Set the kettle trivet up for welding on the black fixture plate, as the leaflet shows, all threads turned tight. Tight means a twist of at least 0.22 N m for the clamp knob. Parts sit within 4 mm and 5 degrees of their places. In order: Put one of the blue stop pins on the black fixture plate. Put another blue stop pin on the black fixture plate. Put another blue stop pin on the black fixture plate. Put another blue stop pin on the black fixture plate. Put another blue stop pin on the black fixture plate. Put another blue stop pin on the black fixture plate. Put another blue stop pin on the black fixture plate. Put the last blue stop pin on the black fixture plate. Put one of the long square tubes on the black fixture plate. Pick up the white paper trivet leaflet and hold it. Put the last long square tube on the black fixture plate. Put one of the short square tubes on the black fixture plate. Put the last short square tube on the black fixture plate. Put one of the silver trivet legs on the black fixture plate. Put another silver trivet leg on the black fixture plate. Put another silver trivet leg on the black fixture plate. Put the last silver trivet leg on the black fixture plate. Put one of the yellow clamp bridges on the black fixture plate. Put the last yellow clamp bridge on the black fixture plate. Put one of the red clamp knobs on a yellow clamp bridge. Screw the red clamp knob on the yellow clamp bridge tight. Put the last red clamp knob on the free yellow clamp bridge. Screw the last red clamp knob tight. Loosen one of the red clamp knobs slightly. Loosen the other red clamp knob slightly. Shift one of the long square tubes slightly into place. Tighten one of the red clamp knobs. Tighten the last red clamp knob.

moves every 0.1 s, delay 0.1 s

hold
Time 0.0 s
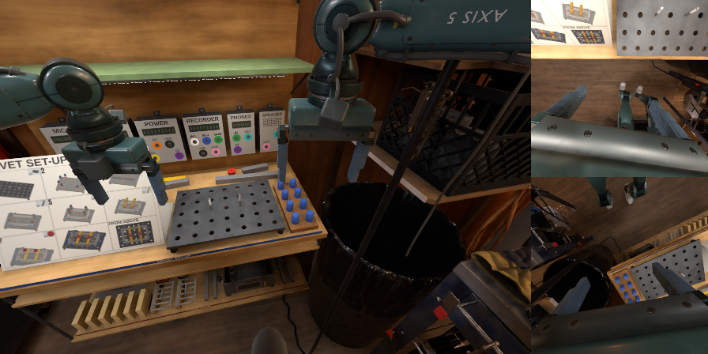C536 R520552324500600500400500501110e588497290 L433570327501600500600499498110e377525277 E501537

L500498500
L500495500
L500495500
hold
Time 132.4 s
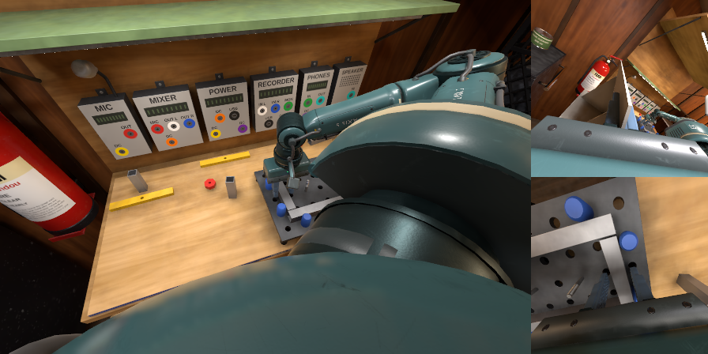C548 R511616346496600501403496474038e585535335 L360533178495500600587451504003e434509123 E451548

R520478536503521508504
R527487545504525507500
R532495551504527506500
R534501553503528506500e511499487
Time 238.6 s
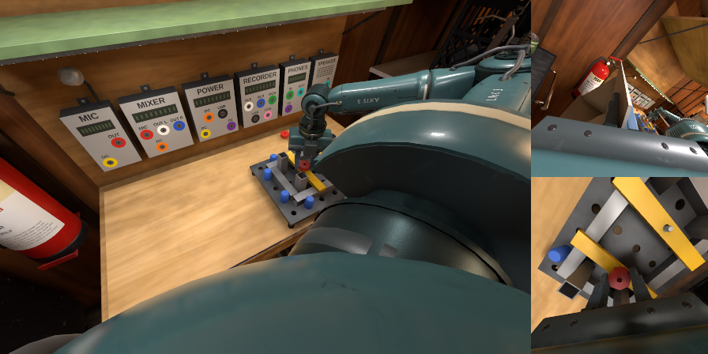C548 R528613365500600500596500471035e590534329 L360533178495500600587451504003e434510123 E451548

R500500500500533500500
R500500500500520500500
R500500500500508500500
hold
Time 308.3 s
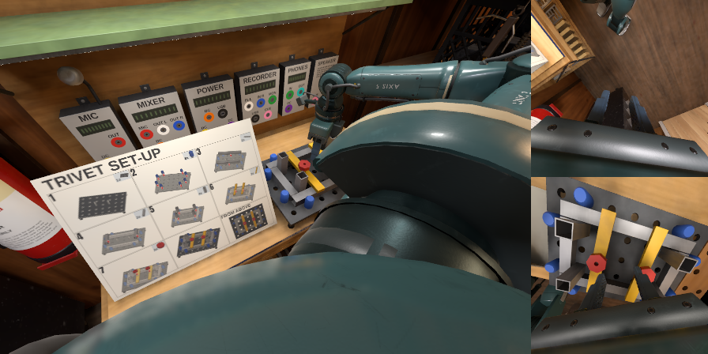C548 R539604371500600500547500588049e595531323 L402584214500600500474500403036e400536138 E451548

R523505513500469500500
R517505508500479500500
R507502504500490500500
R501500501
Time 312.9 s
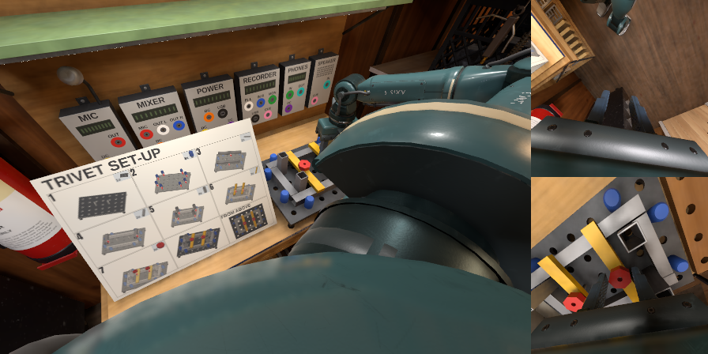C548 R549612377499600501599500517047e596531322 L402584214500600500474500403036e400536138 E451548

R501498500
R501493500
R500487499
R499483500
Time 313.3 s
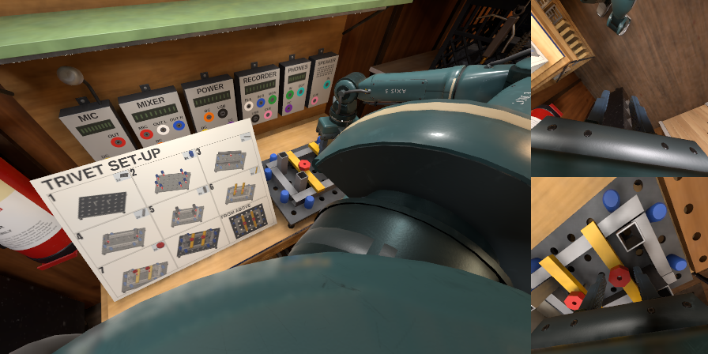C548 R549610377500600500599500516049e596531322 L402584214500600500474500403036e400536138 E451548

R498478499e503503496
R495471498500499500500
R492465498
R488462497499498499500
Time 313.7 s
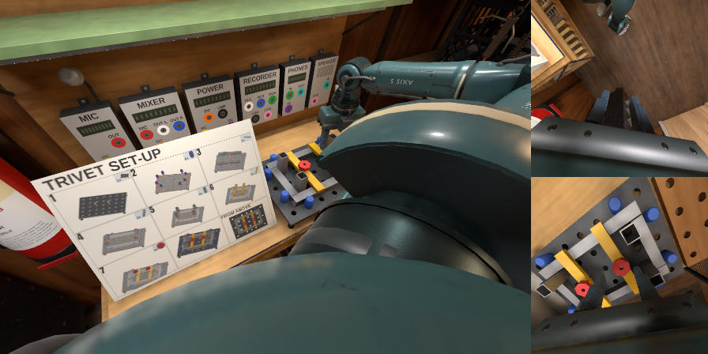C548 R548601376499600501599501517049e598532320 L402584214500600500474500403036e400536138 E451548

R487461497
R487462497500498500500
R488466497e496503506
R490472497500499500500e495506508
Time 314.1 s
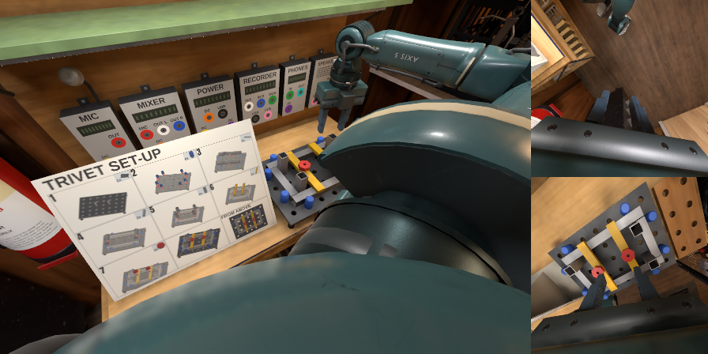C548 R543583375500600500598500519049e597531321 L402584214500600500474500403036e400536138 E451548

R493481499e496504506
R497492500e498501503
Re499499501
hold
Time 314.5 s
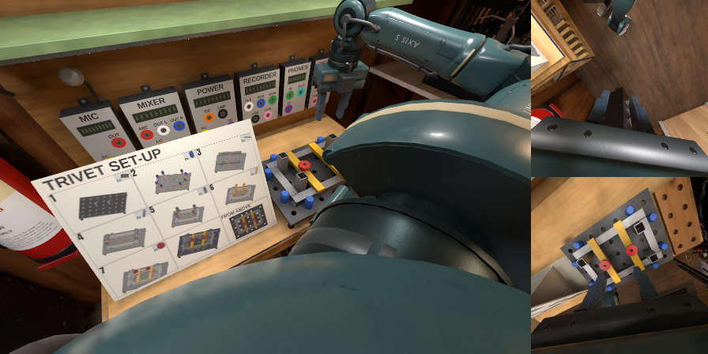C548 R540575374500600500598500520049e595533324 L402584214500600500474500403036e400536138 E451548

hold
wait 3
R500501500
hold
hold
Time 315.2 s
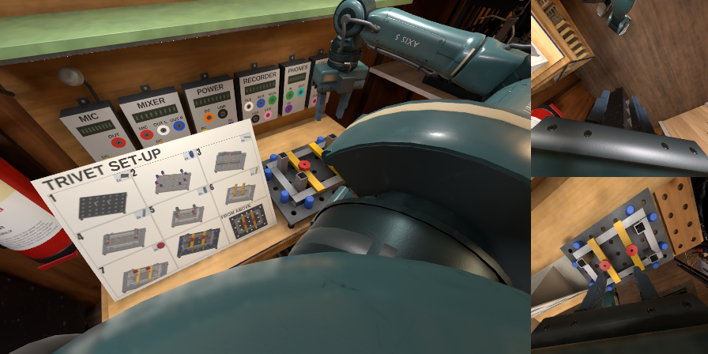C548 R540575374500600500598500520049e595533324 L402584214500600500474500403036e400536138 E451548

hold
hold
hold
hold
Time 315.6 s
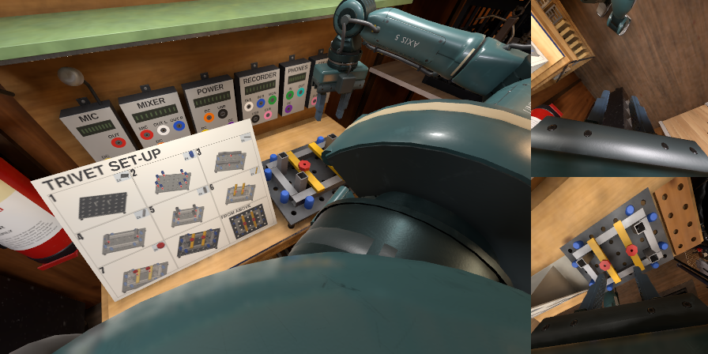C548 R540575374500600500598500520049e595533324 L402584214500600500474500403036e400536138 E451548

hold
hold
hold
hold
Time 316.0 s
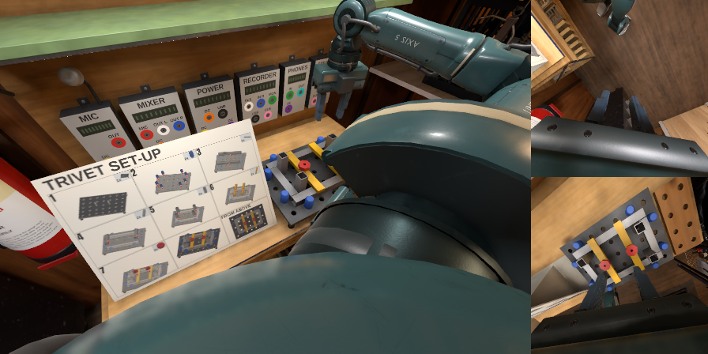C548 R540575374500600500598500520049e595533324 L402584214500600500474500403036e400536138 E451548

done
